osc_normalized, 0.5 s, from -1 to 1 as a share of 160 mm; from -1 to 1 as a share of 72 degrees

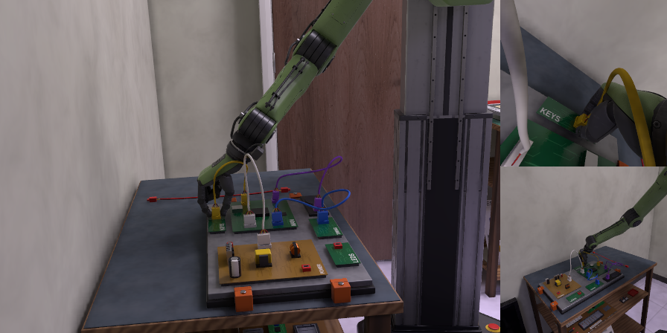R 366 -610 830, -5 -1 -100, 11 -99 0, 7, tips 14 33 124, 15 64 125, 7 45 63, -10 43 56. Base. Camera 1546 -378 1271, -96 -12 -27, -11 99 -5

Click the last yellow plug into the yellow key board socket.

[-0.009, -0.019, 0.061, -0.017, 0.024, 0.030, 0.51, 0.007, -0.081, 0.002, -0.001, 0.055, 0.001, -0.006, -0.009, 0.051, 0.000, -0.011, 0.037, 0.000, 0.000, 0.000]
